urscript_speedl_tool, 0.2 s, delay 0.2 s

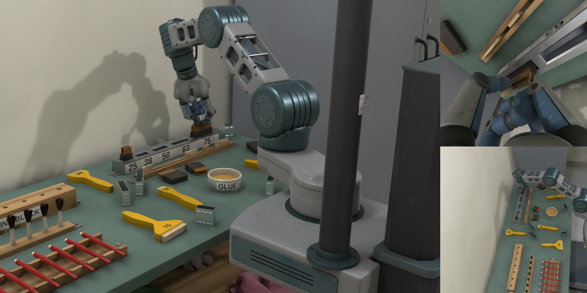R -47 534 1799, 23 92 33, -77 -4 64, 17, tips 0 -18 157, -15 0 128, 0 18 158, 23 0 97. Base. Camera 615, 1 33 95, 100 -2 0

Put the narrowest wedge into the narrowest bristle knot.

speedl(in_tool([0.079, -0.117, -0.067, 0.05, 0.69, 0.00]), a=5)
rq_move(227)
set_thumb([0.000, 0.000, 0.000])
set_index([0.000, 0.000, 0.000])
set_middle([0.000, 0.000, 0.000])
set_ring([0.000, 0.000, 0.000])
set_base([0.000, 0.000, 0.00])
